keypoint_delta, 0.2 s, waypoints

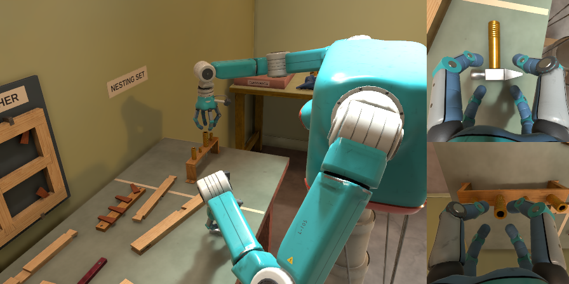R -42 534 1203, 1 100 0, -94 1 -35, 36, tips 0 -25 123, 25 0 123, 0 25 123, -25 0 123. L 13 637 767, 12 85 51, 82 -38 43, 55, tips 0 35 123, 34 0 123, 0 -34 123, -34 0 123. Base. Camera 1482, -2 45 89, 100 4 0

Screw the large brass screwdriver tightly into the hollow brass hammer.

R495509500504499502495499499t500500500i500500500m500500500r500500500 L503498523494529464485512449t500501500i500500500m500500500r500500500 B500500500
